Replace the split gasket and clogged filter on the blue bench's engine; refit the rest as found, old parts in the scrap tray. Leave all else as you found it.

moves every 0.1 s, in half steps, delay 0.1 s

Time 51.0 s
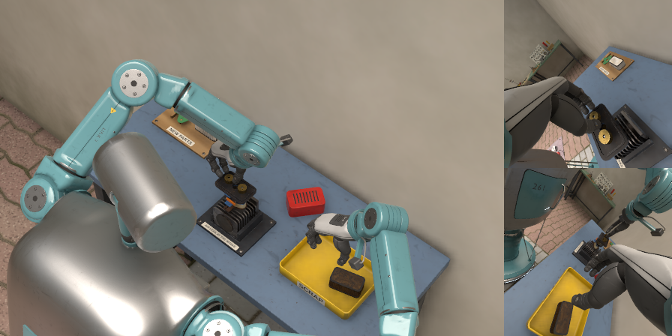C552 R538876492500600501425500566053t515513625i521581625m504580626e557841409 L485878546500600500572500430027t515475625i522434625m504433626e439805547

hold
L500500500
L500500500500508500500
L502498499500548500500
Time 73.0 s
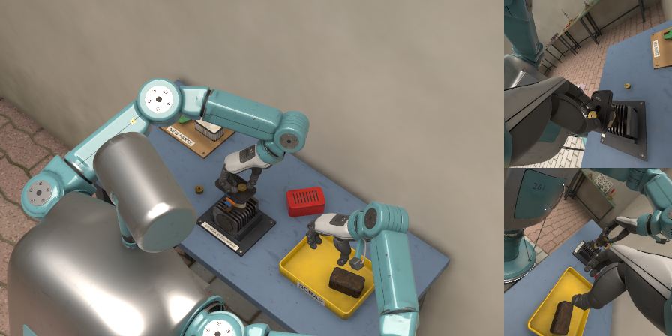C552 R538876492500600501425500566053t515513625i521581625m504580626e557841409 L492880539500600500600500494018t515471625i521438625m504439626e450822548

Li500505500m500506500
L500502500500496500500t499500499i500505500m500501499
L500502500500488500500i500506500
L500502500502476499500t500495499i499503499m500504498
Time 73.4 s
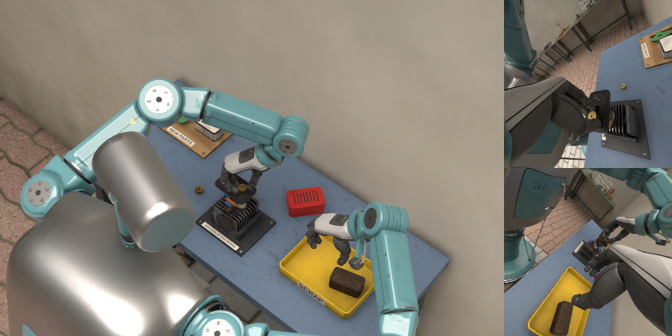C552 R538876492500600501425500566053t515513625i521581625m504580626e557841409 L492880539499600500600501495016t516472624i522442626m504441626e450822548

L502502499501442497500t501485496i499508496m500508497e492526524
L501502497499406498500t502478493i499512494m500510497
L499502498497386499500
L499500498500382500500t502478492i499513494m501510496
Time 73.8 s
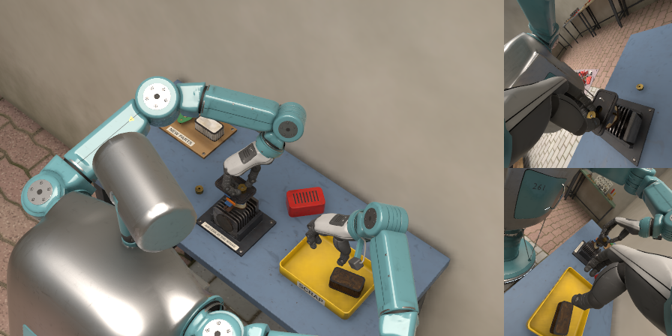C552 R538876492500600501425500566053t515513625i521581625m504580626e557841409 L492880539500600500585500552012t515469624i522443625m503442626e446827556

L499500498500380500500t503476491i498515493m501511495e432522570
L501500497500380500500t503475491
L502500499497382499500i498515494e408520567
L502500499499382498500
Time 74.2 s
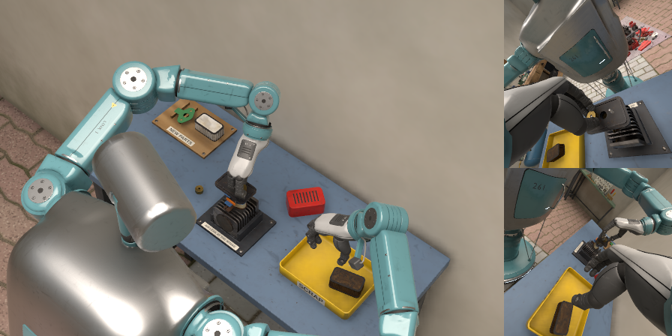C552 R538876492500600501425500566053t515513625i521581625m504580626e557841409 L492880538500600501526499597011t515469624i521443625m504442626e435829566

L502500499499380498500
Re500498500 L502500499500382500500e403456520
L503500501499386498500
L501500502499390498500e435410476
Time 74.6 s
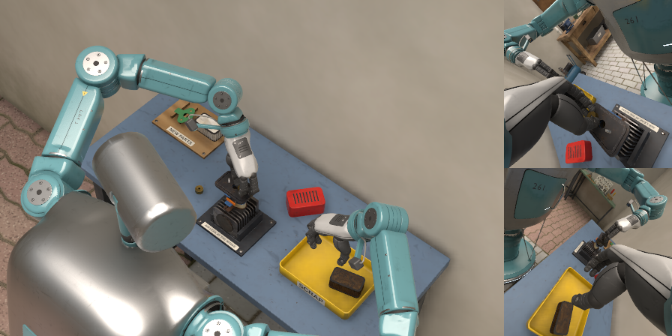C552 R538876492500600501425500566053t515513625i521581625m504580626e557841409 L492880538499600500436499577011t516469624i521443625m503442626e411823575

L501500502501396497500
L502500499502402499500
L502500499500412500500e527350358
L499500503500432500500
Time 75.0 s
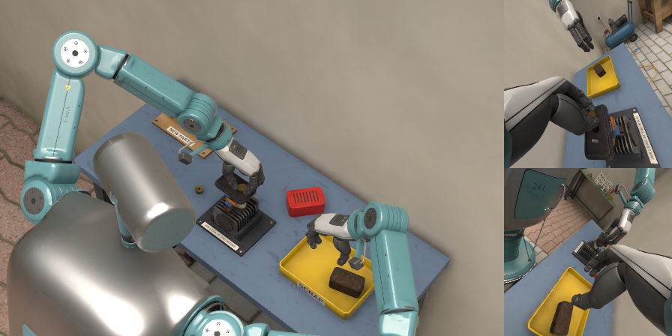C552 R538876492500600500425500566053t515513625i521581625m504580626e557841409 L493880538500600500401500516011t515469624i521443625m503442626e409795556

L498500504500452500500e536424382
L497500502500462500500e528458416
L497500502500462500500t502477491e521476438
L498502501501462502500t502476491i499517493e514486457
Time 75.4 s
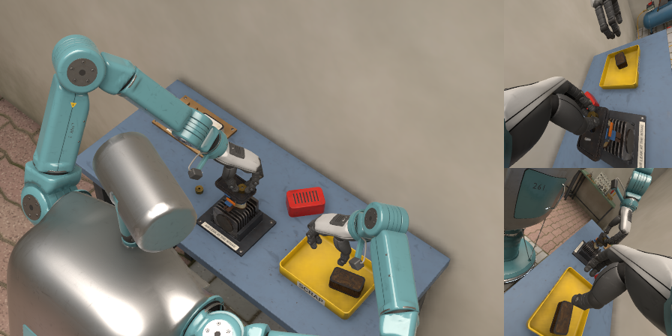C552 R538876492500600501425500566053t515513625i521581625m504580626e557841409 L493880538501600499401500484011t516469624i521443625m503442626e415784536

L498500501501460502500e510494476
L499502503501438502500e513502498
L499502503501410502500e527516515
L499500503502390499500e545530527
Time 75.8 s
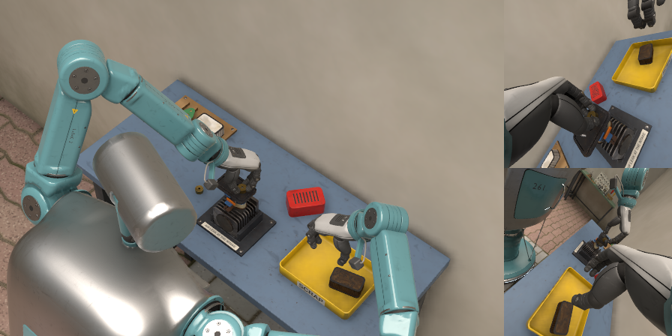C552 R538876492500600501425500566053t515513625i521581625m504580626e557841409 L493880538500600499413500451011t516469624i521443625m503442626e417783534

L501500504502382499500e564546534
L498500504500382500500e577562539
L498500504498382501500e581578544
L497500502500382500500e580588540
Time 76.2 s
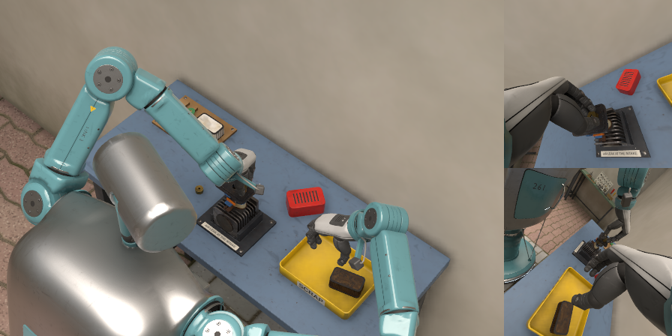C552 R538876492500600501425500566053t515513625i521581625m504580626e557840409 L493880539501600500491500400011t516469624i521443625m503442626e433797543

L497500502500382500500e574596534
L497500499500384500500e562604535
L496500501499384503500t501478492i499515494m501510496e551598526
L496500501499414503500t500490497i500507497m501505498
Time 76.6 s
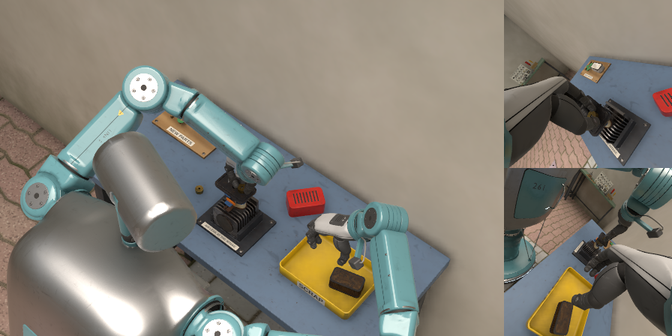C552 R538876492500600501425500566053t515513625i521581625m504580626e557840409 L493880539500600500569499428011t516469624i521443625m503442626e447817549

L497500499501458502500t500501500i500499500m500499500e510506490
L499498498502490499500
L500496500502504499500t500501500i499498500m500498500
L500494500500516500500t500501500i499498500m500498500e495506511
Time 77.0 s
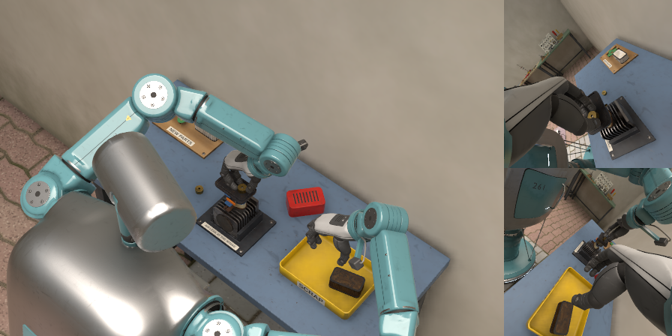C552 R538876492500600501425500566053t515513625i521581625m504580626e557840409 L493880539500600500581500441016t516471624i521441626m504440626e448818548

Re501506502 L500490500500528500500t500503500i500497500m500496500
L500492500500526500500t500505500i500491500m500492500
Lt499503500i500493500m500493499
Lt499500500m500496499
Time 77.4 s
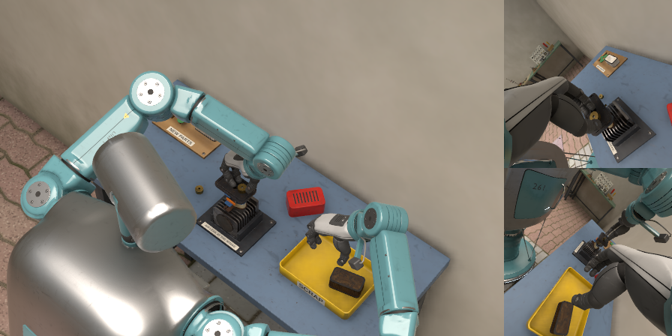C552 R538876492500600501425500566053t515513625i521581625m504580626e557841409 L493878539500600500571500430027t516475624i521434626m504434626e447818550

Li500499500
L500500500500502500500
L500498500499534498500e487480502
L502494499499580498500e462442497
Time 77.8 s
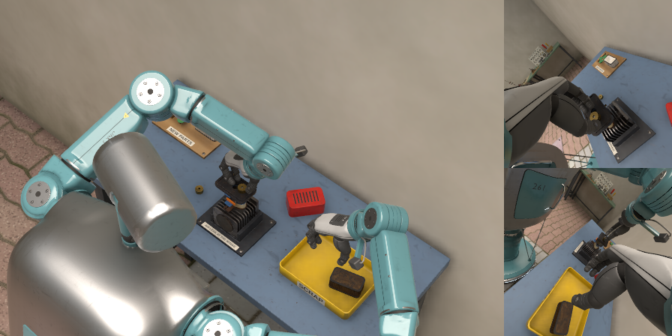C552 R538876492500600501425500566053t515513625i521581625m504580626e557841409 L493878539500600500564500423026t515474624i521432626m504433625e446817550

L502494499500608500500e447438507
L501498497500616500500
L502500499500618500500
L500500500500618500500
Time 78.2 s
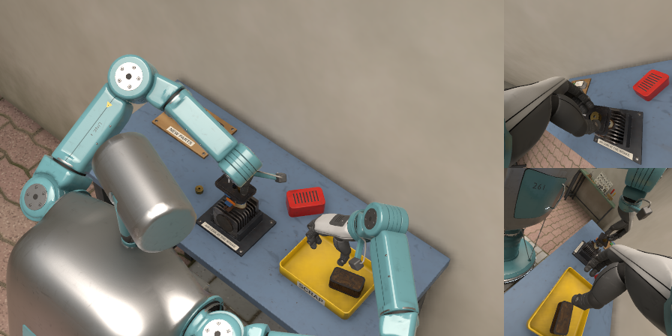C552 R538876492500600501425500566053t515513625i521581625m504580626e557841409 L493877539500600500487500401026t515474624i521432626m504433625e434809556

L498500497500616500500
L498500497498616501500
L499500498498614501500
L499500498500612500500e416550554
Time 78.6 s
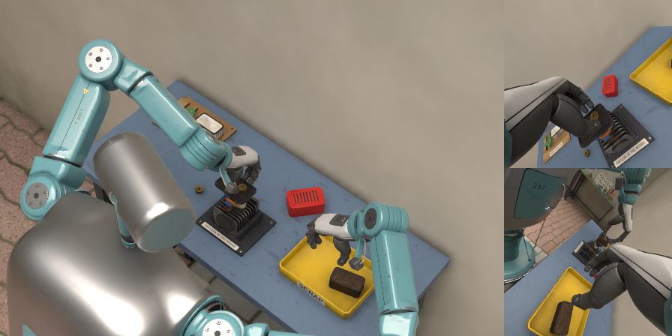C552 R538876492500600501425500566053t515513625i521581625m504580626e557841409 L493877538499600500417499444026t515474624i521432626m504433625e416816570

L497500499500606500500
L498500501500598500500
L499500503498592501500
L500502500498590501500
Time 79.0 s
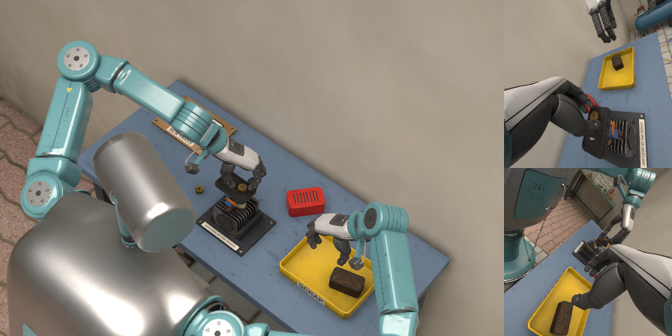C552 R538876492500600501425500566053t515513625i521581625m504580626e557841409 L492877538500600500400499506026t515474624i521432626m504433625e406823576

L500500500499590498500e515582519
L498500501500594500500e538594513
L497502502500602500500
L498502501500610500500
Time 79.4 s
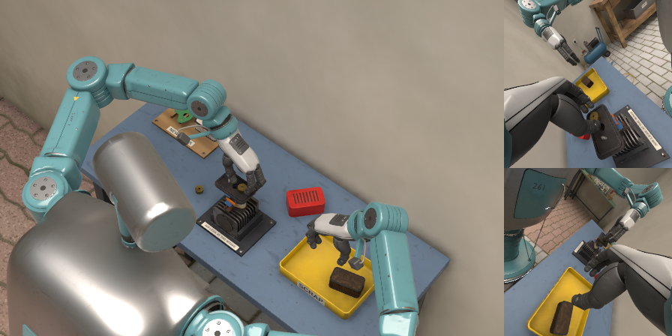C552 R538876492500600501425500566053t515513625i521581625m504580626e557841409 L492877538499600500433500574026t515474624i521432626m504433625e412842580

L500500500502616499500
L500502500502618499500e600504462
L499502503503618501500e600486452
L499500503503618501500e594470443
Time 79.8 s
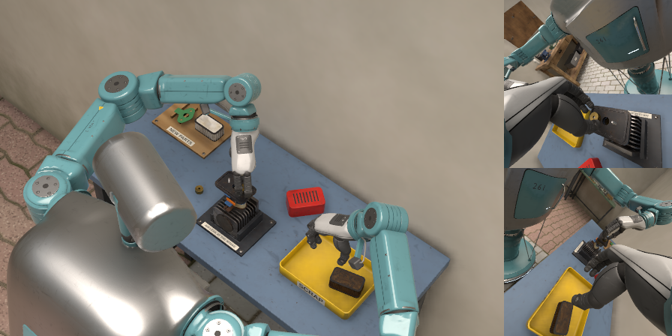C552 R538876492500600501425500566053t515513625i521581625m504580626e557841409 L492877539500600499511501599026t515474624i521432626m504433625e431845572

L501500502503618501500e583450437
L501500502503618501500e574432431
L501504502504618499500e561408422
L502508503504618499500t500496500i500505500m501504500e545408421
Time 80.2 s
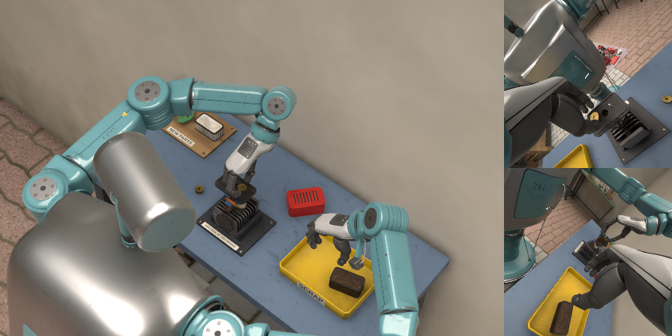C552 R538876492500600500425500566053t515513625i521581625m504580626e557841409 L492878538500600499583500556026t515474624i521432626m504433625e446832558

L502510506503618501500t500495500i500506500m501505500e531430431
L501512504500600500500i500506500e516462460
L501508502500554500500t500501500i500506500m500505500e505482482
L500504500500510500500i500506500m500505500e501498497
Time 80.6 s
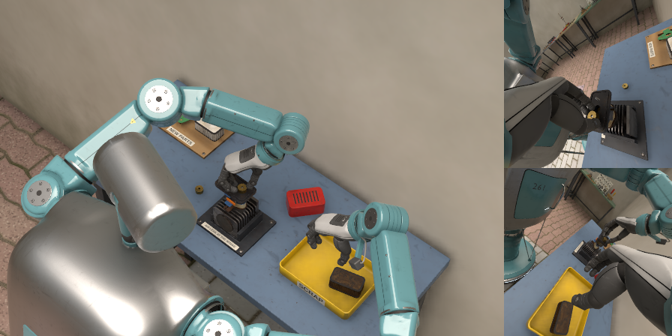C552 R538876492500600501425500566053t515513625i521581625m504580626e557841409 L492880539500600500600500493018t515471625i521439626m504438625e450822549

L500502500500486500500i500506500m500505500
L500500500502464499500i500501499m500505500
L499500498502428499500t501493499i500505498m500501499e490532531
L499500498499396498500t501485496i499509496m500503498
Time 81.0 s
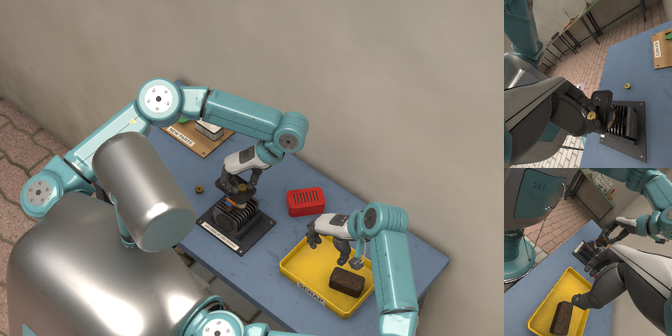C552 R538876492500600501425500566053t515513625i521581625m504580626e557841409 L492880539500600501598499521016t515472624i521442626m504441626e449825551

L500502500497382499500t502479493i499515494m500506496
L499500498500382500500m500507497
L499500496500382500500t503481494i499515494m500508496e425516568
L501500497500382500500e410522571
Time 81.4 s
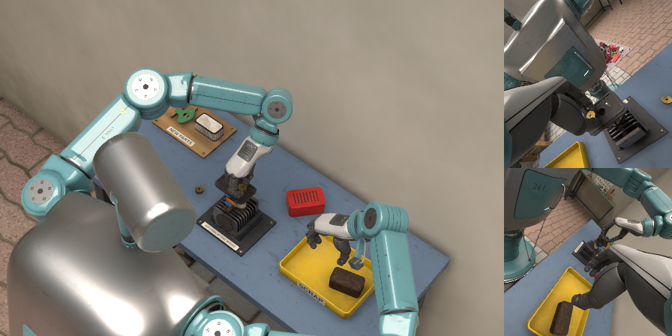C552 R538876492500600501425500566053t515513625i521581625m504580626e557841409 L492880539500600501548499588012t514469624i522443625m504441625e438829564

L502500499499382498500m501507497
L502500499499382498500
L502498499500382500500e399470532
L503500501500382500500e409446511
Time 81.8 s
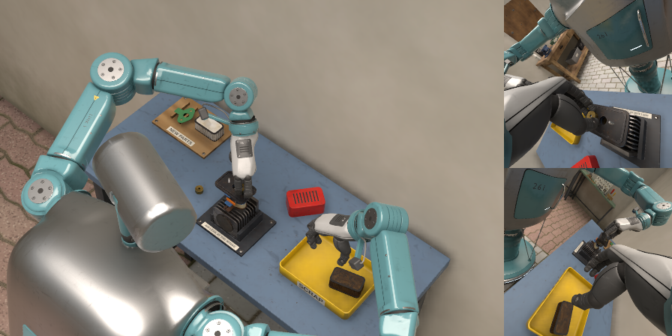C552 R538876492500600501425500566053t515513625i521581625m504580626e557841409 L492880538499600501465499594012t514469624i522444625m505441625e418828575

L501500502499386498500
L501498502499392498500e446404467
L501500502500400500500
L502500499502408499500e507354389
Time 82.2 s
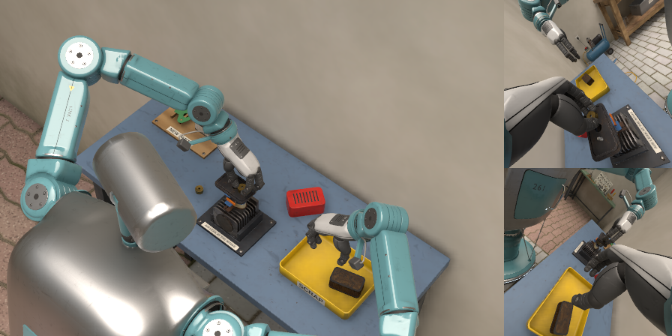C552 R538876492500600501425500566053t515513625i521581625m504580626e557841409 L493880538499600499409499540012t514469624i522444625m505441625e406809568

L500500500502422499500
L499500503500442500500t505480494i498513495
L498498504501456502500
L498500504501462502500e529456410
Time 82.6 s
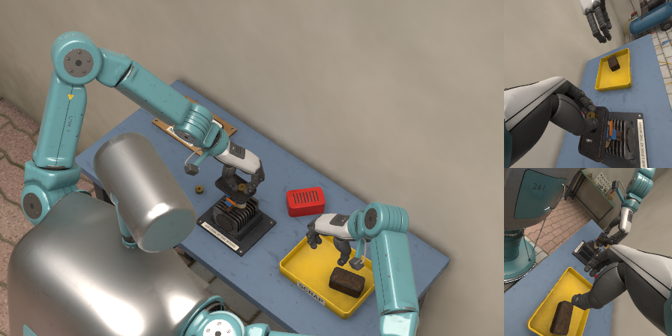C552 R538876492500600500425500566053t515513625i521581625m504580626e557841409 L493880538500600499400500496012t514469624i521443625m505440625e413787543

L498500504503462501500e522474439
L498500504503462501500e515486461
L498500504503456501500e512494475
L498500504502432503500e517504496
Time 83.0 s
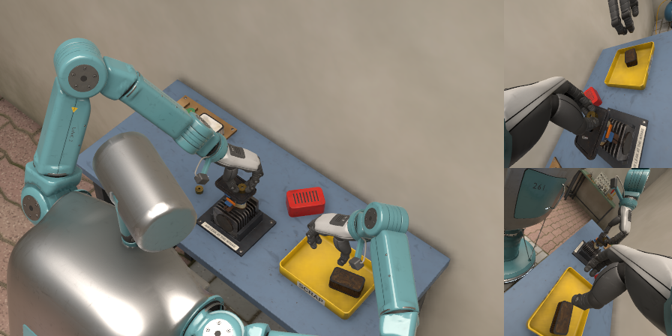C552 R538876492500600501425500566053t515513625i521581625m504580626e557841409 L493880538500600499405500468012t515469624i521443626m505440625e416783534

L501500504501406502500e531516513
L499500506503390501500e548532525
L499500506503384501500e566548533
L498500504501380502500e579564538
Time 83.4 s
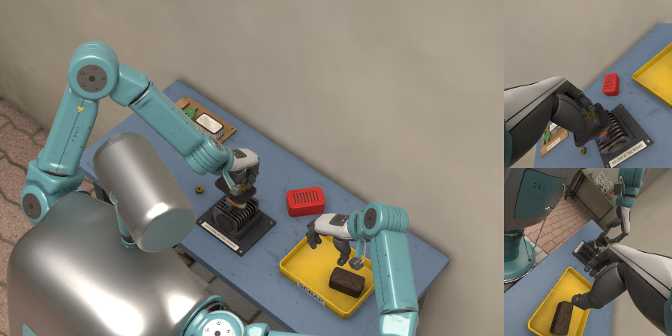C552 R538876492500600501425500566053t515513625i521581625m504580626e557841409 L493880539501600499453499412012t515469624i521443626m505441625e425789538

L498500504501380502500e584580542
L497500502501382502500e581588534
L497500502501384502500e573596533
L497498499501382502500e562610538
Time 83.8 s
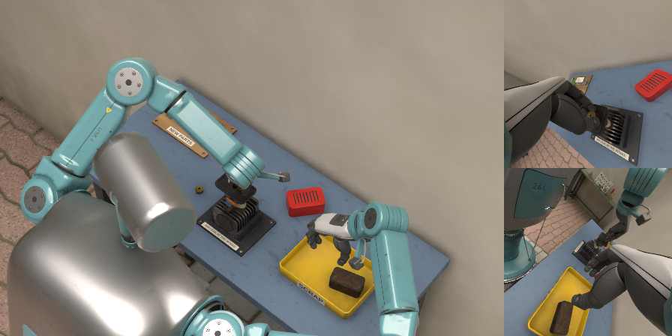C552 R538876492500600501425500566053t515513625i521581625m504580626e557841409 L493880539501600499537499407012t516469624i521443626m505441625e442807546

L496500501501388502500t502485495i500513495m500505498e549592522
L496500501501424502500t501494498i500505498m500502499
L497498499501466502500t500501500i500499500m500499500e508500490
L499498498500492500500t500501500i499498500
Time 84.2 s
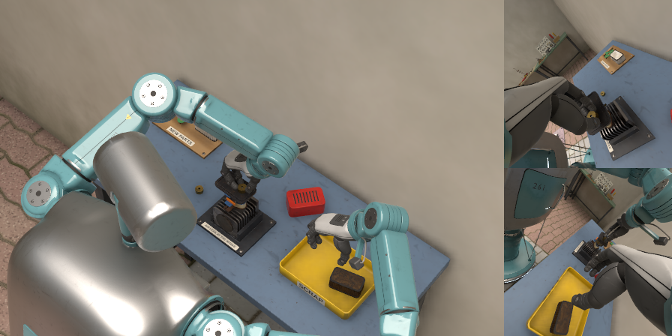C552 R538876492500600501425500566053t515513625i521581625m504580626e557841409 L493880539500600500581500441013t516470624i522443626m504441625e448819549

L500496500500506500500t500501500i499498500m500498500e497496499
L500492500500520500500t500501500i499498500m500497500e493506512
L500488500502530499500t500504500i499495500m500494500
L500492500502524499500t499505500i500491499m500494500
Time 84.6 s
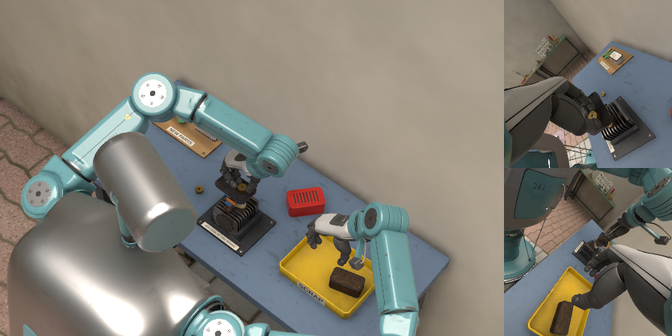C552 R538876492500600501425500566053t515513625i521581625m504580626e557841409 L493878539500600500574500433020t516472624i520439626m505437625e447818550

L500498500t499502500i501493499
Lt500499500i501497500
hold
L500498500500504500500t500499500
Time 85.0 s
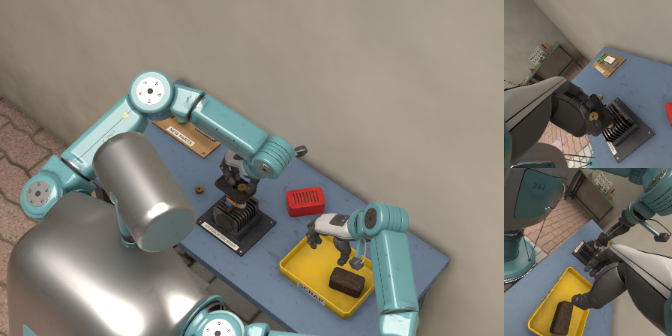C552 R538876492500600501425500566053t515513625i521581625m504580626e557841409 L493878539500600500571500429026t515474624i521432626m504433625e447818550

L502496499499542498500e481476503
L502494499499588498500e460442498
L500496500500612500500e445442511
L499498498501616502500
